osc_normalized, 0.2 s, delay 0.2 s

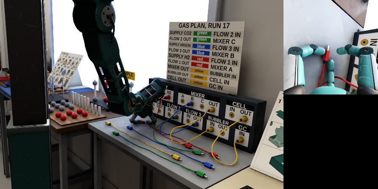R 386 396 12, 22 61 -76, 94 7 32, 36, tips 0 -26 136, 23 13 137, -23 13 137. Base. Camera -50 -882 456, 31 93 -22, 95 -31 3

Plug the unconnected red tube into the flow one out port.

[0.000, 0.000, 0.000, 0.000, 0.000, 0.000, 0.66, 0.000, 0.013, -0.001, -0.013, -0.006, 0.000, 0.013, -0.006, 0.000, 0.000, 0.000, 0.000]
